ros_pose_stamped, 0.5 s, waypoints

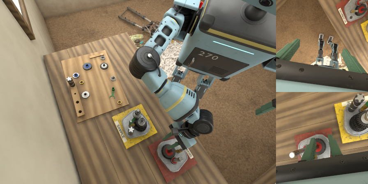R 547 -105 928, 37 -33 -87, -67 -74 0, 32. L 395 178 1181, 0 0 -100, 0 -100 0, 110. Base. Camera 724 -252 1624, -47 -9 -88, -34 93 9
right_pose: {position: {x: 0.5469, y: -0.1048, z: 0.9281}, orientation: {x: 0.902, y: -0.347, z: 0.240, w: 0.090}}
right_gripper: {position: 0.0321}
left_pose: {position: {x: 0.3946, y: 0.1780, z: 1.1810}, orientation: {x: 1.000, y: 0.001, z: -0.001, w: 0.000}}
left_gripper: {position: 0.1100}
base: {forward: 0.0000, left: 0.0000, turn_left: 0.000}

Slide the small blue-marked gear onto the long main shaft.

right_pose: {position: {x: 0.5070, y: -0.2712, z: 0.9134}, orientation: {x: 0.886, y: -0.386, z: 0.235, w: 0.101}}
left_pose: {position: {x: 0.3945, y: 0.1773, z: 1.1811}, orientation: {x: 1.000, y: 0.001, z: -0.001, w: 0.000}}
base: {forward: -0.0001, left: 0.0001, turn_left: 0.000}
